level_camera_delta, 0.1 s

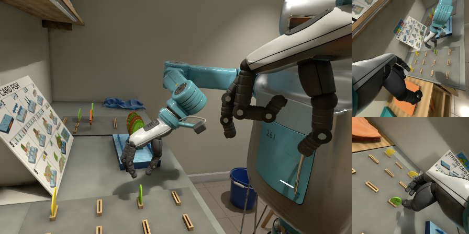R -60 294 501, -5 100 -2, -95 -5 -32, 22, tips 15 28 124, 24 65 125, 7 65 125. L 112 83 238, 0 100 0, 92 0 -39, 44, tips 15 -6 121, 15 -87 122, 6 -44 74. Base. Camera 399, 3 28 96, 100 -9 0

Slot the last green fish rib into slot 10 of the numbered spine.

R501518495500502500501t500500500i500500500m500500500 L500499501500500500501t500500500i500500500m500500499 B500500500
